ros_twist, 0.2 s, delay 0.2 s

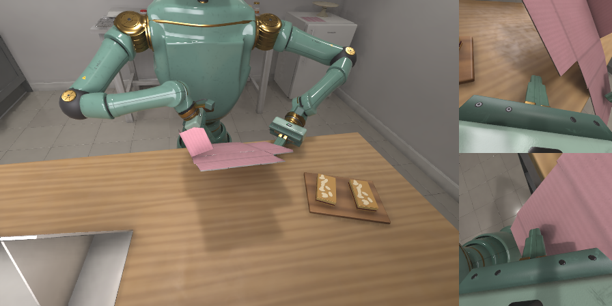R 366 -7 -20, 11 53 -84, 98 -21 0, 0. L 517 164 21, 58 -68 -45, -76 -65 1, 0. Base. Camera 996 -90 491, -72 17 -67, 19 98 5

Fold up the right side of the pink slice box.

right_twist: {linear: {x: -0.002, y: -0.001, z: 0.004}, angular: {x: 0.00, y: 0.00, z: 0.00}}
right_gripper: {position: 0.000}
left_twist: {linear: {x: 0.069, y: -0.090, z: -0.001}, angular: {x: 0.00, y: 0.00, z: 0.00}}
left_gripper: {position: 0.000}
cmd_vel: {linear: {x: 0.000, y: 0.000}, angular: {z: 0.00}}
